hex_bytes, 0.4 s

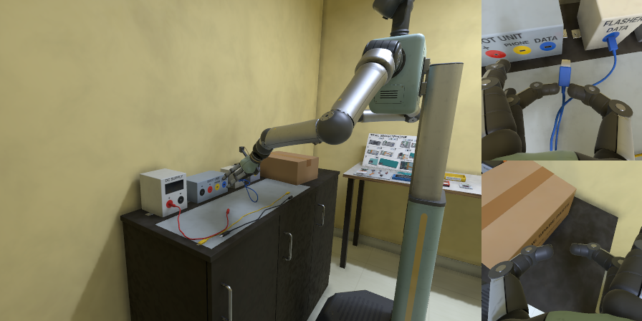R 451 208 1619, -76 61 24, 14 -21 97, 21, tips 0 -20 129, 23 102 129, 0 18 131, -23 103 129. L 0 325 1167, -44 75 49, 76 2 65, 9, tips 0 17 129, 23 -77 145, 0 -10 132, -23 -78 145. Base. Camera 1270, 0 20 98, 100 -1 0

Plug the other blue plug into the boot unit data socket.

7FF803805800800800D428008008008008008008008008008008008007DD74495E9B162B5BAFFF8007F380180080080080080E7F3800800800800800800
